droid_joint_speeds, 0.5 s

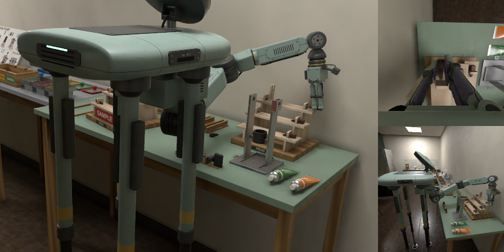R joints -17 109 76 68 70 100 32, 777 -244 196, -1 -21 -98, -100 -1 1, 15. Torso joints 617. Base. Camera -803 -829 594, 75 58 -31, 62 -78 6

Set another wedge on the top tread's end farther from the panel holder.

[-0.04, -0.02, 0.00, 0.04, 0.00, -0.01, 0.03, 1.00, 0.000, 0.000, 0.000, 0.000]
